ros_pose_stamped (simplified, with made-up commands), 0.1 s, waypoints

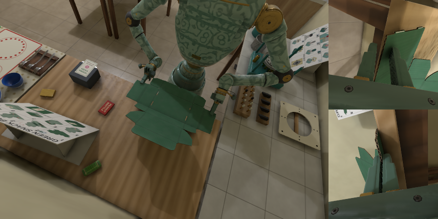R 386 -256 762, 100 -2 0, 0 0 -100, 2. L 389 223 763, 76 1 -65, 65 -2 76, 21. Base. Camera 920 19 1587, -45 -8 -89, -38 92 12
right_pose: {position: {x: 0.3860, y: -0.2560, z: 0.7615}, orientation: {x: -0.497, y: 0.502, z: -0.505, w: 0.496}}
right_gripper: {position: 0.0018}
left_pose: {position: {x: 0.3887, y: 0.2229, z: 0.7629}, orientation: {x: 0.648, y: 0.636, z: 0.303, w: 0.289}}
left_gripper: {position: 0.0208}
base: {forward: 0.0000, left: 0.0000, turn_left: 0.000}

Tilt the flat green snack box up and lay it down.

right_pose: {position: {x: 0.3845, y: -0.2553, z: 0.7616}, orientation: {x: -0.498, y: 0.502, z: -0.506, w: 0.494}}
right_gripper: {position: 0.0338}
left_pose: {position: {x: 0.3864, y: 0.2229, z: 0.7628}, orientation: {x: 0.649, y: 0.637, z: 0.301, w: 0.285}}
left_gripper: {position: 0.0204}
